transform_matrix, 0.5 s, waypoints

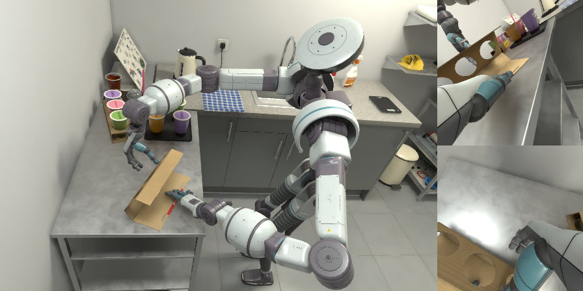R 729 164 1019, -62 18 -76, 74 -21 -64, 89, tips 22 3 154, 30 112 155, 6 113 154. L 523 298 864, 16 -11 -98, -73 66 -19, 35, tips 73 -128 92, 38 -177 119, 6 -189 125. Base. Camera 502 1147 1978, -6 -77 -63, -99 -4 14
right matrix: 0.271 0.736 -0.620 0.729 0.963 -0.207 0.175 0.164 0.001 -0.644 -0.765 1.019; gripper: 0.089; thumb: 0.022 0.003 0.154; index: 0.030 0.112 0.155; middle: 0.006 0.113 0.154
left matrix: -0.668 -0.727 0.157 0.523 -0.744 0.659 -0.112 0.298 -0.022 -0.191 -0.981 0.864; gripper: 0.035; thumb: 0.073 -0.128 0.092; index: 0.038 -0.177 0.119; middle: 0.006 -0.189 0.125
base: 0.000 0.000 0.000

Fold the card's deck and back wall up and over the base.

right matrix: 0.271 0.835 -0.479 0.689 0.963 -0.236 0.134 0.174 -0.001 -0.498 -0.867 0.997; gripper: 0.082; thumb: 0.021 0.006 0.153; index: 0.030 0.110 0.155; middle: 0.006 0.111 0.154
left matrix: -0.669 -0.729 0.144 0.526 -0.743 0.658 -0.123 0.296 -0.005 -0.190 -0.982 0.868; gripper: 0.026; thumb: 0.072 -0.128 0.092; index: 0.038 -0.177 0.120; middle: 0.006 -0.171 0.142
